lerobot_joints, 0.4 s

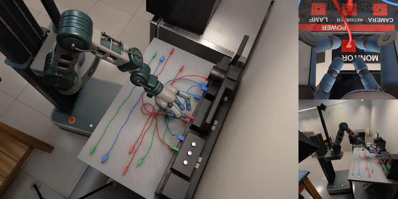R joints 62 -78 22 123 22 -13 -22, 660 -126 139, 78 -16 -60, 56 61 56, 37, tips 0 -30 157, 30 0 157, 0 25 156, -26 0 156. Torso joints 564. Base. Camera 588 -470 1035, -9 37 -93, 96 27 2
{"j1.pos": 62.2, "j2.pos": -78.1, "j3.pos": 21.9, "j4.pos": 122.7, "j5.pos": 22.1, "j6.pos": -13.2, "j7.pos": -22.5, "grip.pos": 23, "thumb_x.pos": 0.0, "thumb_y.pos": -30.3, "thumb_z.pos": 156.9, "index_x.pos": 30.2, "index_y.pos": 0.0, "index_z.pos": 156.6, "middle_x.pos": 0.0, "middle_y.pos": 25.4, "middle_z.pos": 156.1, "ring_x.pos": -26.1, "ring_y.pos": 0.0, "ring_z.pos": 156.3, "t1.pos": 563.7, "forward.pos": 0.0, "left.pos": 0.0, "turn_left.pos": 0.0}

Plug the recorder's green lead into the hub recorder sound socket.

{"j1.pos": 58.9, "j2.pos": -82.4, "j3.pos": 15.0, "j4.pos": 127.7, "j5.pos": 35.4, "j6.pos": 0.2, "j7.pos": -7.5, "grip.pos": 25, "thumb_x.pos": 0.0, "thumb_y.pos": -29.4, "thumb_z.pos": 157.1, "index_x.pos": 29.9, "index_y.pos": 0.0, "index_z.pos": 157.2, "middle_x.pos": 0.0, "middle_y.pos": 28.6, "middle_z.pos": 156.8, "ring_x.pos": -29.0, "ring_y.pos": 0.0, "ring_z.pos": 157.1, "t1.pos": 563.7, "forward.pos": 0.2, "left.pos": 0.0, "turn_left.pos": 0.0}
